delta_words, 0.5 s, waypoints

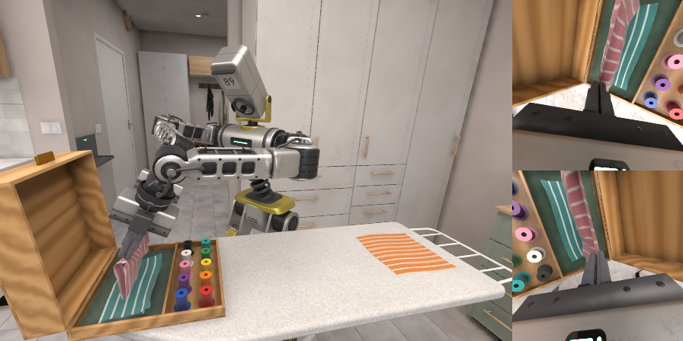R -287 290 555, -42 87 -27, -86 -48 -20, 2. L -256 289 417, -48 88 -4, 86 48 19, 2. Base. Camera 1310, 1 26 97, 100 -2 0

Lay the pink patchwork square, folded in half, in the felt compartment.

R left 35 down 21 near 7 tipnear 1 tipleft 3 close 2 L left 33 down 21 near 8 tipnear 1 tipleft 3 close 2 B500500500
